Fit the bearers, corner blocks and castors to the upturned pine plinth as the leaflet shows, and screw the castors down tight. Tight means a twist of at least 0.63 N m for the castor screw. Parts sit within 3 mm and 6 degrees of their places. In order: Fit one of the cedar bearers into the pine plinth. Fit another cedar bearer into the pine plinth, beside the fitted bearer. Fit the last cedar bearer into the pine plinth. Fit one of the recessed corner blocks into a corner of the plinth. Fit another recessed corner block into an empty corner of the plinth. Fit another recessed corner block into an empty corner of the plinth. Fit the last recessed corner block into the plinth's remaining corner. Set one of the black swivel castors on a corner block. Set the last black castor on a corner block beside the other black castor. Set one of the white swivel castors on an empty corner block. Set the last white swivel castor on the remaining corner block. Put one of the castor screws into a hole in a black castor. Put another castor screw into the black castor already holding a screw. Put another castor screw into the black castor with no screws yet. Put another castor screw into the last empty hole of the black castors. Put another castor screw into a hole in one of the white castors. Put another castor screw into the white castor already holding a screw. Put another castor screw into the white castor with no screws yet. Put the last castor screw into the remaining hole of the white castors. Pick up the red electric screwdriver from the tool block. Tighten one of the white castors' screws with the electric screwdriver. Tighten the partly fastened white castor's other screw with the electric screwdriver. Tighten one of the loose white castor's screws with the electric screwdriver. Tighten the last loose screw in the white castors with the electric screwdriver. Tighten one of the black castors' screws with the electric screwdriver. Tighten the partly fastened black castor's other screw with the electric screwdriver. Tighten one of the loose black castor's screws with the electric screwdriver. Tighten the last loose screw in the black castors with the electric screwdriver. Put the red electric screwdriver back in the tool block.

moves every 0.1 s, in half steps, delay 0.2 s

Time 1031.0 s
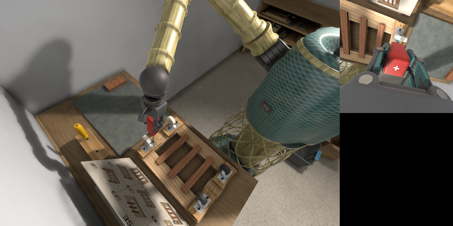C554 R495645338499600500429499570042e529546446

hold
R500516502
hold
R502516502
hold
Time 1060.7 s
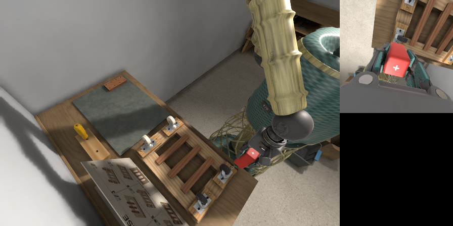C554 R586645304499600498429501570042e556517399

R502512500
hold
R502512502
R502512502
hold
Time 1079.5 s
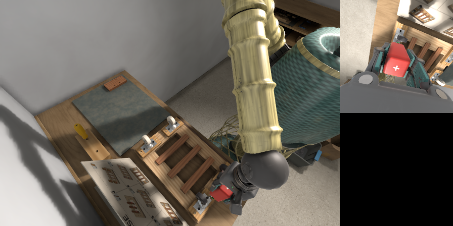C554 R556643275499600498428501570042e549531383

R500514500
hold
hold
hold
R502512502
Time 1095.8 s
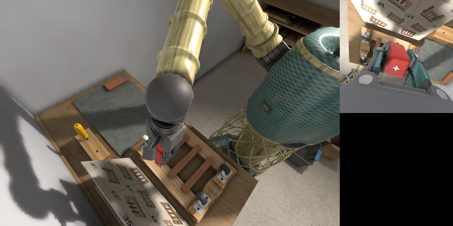C554 R498616300498600497427501569042e535535415

R382480542e479530506
R381478536e479532492
R379478530500502502500e478536480
R378480526e478540468
R380484526500502504500e477544460
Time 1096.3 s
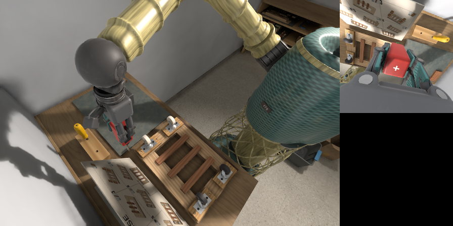C554 R466610313499600497429502570042e529544416

R390490523500502504500
R406502519
R427530514
R447558510500502502500
R468586504
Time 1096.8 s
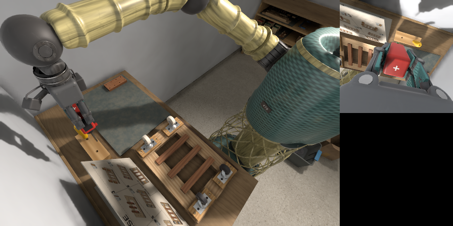C554 R437609320499600497430501571042e523557405

R488600499e479542508
R500588498e481534514
R504564498
R504538498
R504522498
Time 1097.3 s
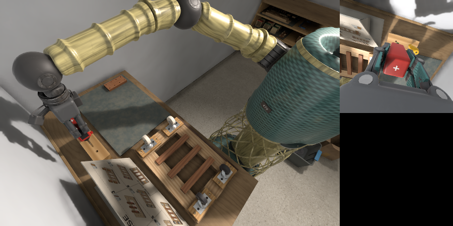C554 R431632321498600497430501572042e519567406

R502510498
R500506500
R502504500
hold
hold
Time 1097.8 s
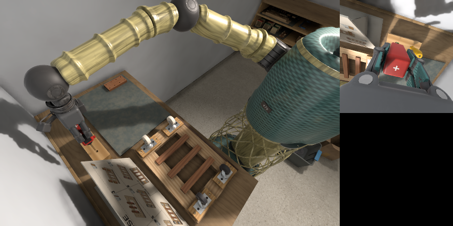C554 R431637321498600497430501572042e518568406

hold
hold
R502504500
R502510500
R502514500
R502516500
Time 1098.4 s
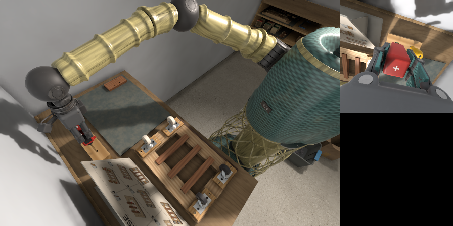C554 R432639321498600497430501572042e518569407

R502520500
R500526500
R500538500
R502548500e491524505
R502546500
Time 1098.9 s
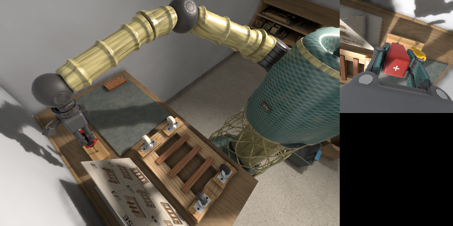C554 R432646321498600497430501572042e517571407

R500538500
R500524500
R502514500
R502506500
hold
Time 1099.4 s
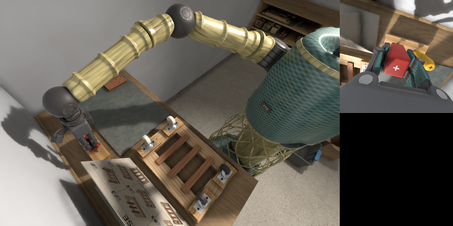C554 R432656321498600497430501572042e515576407

hold
R502500498500500500520
hold
hold
R500500500
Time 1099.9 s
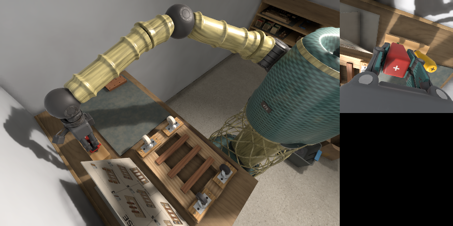C554 R432656320498600497430501572058e515576407

R500498500
R500488500
R500474500
R502448500
R504424500500500500504e510470503
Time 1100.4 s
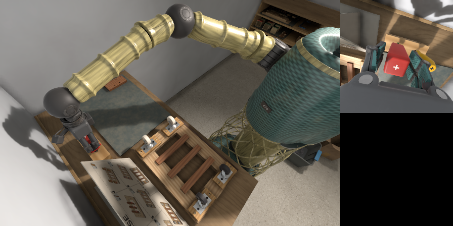C554 R432654321498600497430501572062e516575407

R510400501e513460509
R523394507500500500524
R554410514
R585434520500500500529
R591460524e524436572
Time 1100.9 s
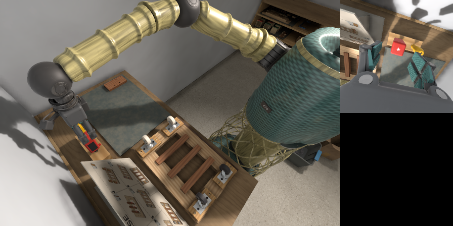C554 R437630322498600497430501572089e520561412

R581476521502500498513e519456562
R556492514
R535496506
R518498502500500498500
R506498501
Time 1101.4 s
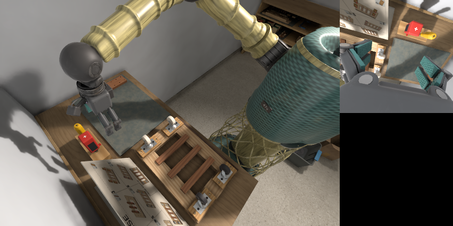C554 R455624326497600497430500572112e525549426

hold
hold
hold
hold
hold
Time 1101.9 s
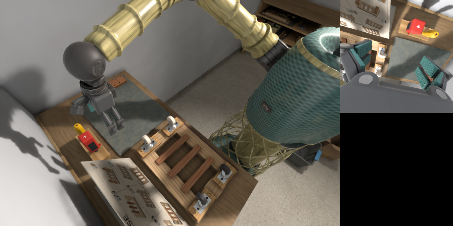C554 R456624327498600497430501572112e525549426

hold
hold
hold
hold
hold
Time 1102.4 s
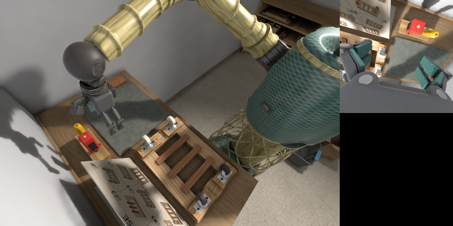C554 R456624327498600497430501572112e525549426

hold
hold
hold
hold
hold
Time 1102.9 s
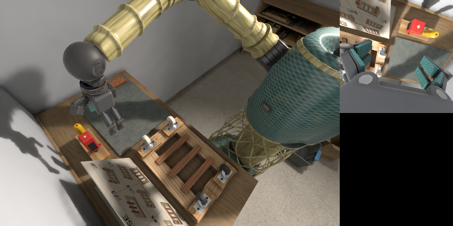C554 R456624327498600497430501572112e525549426

done
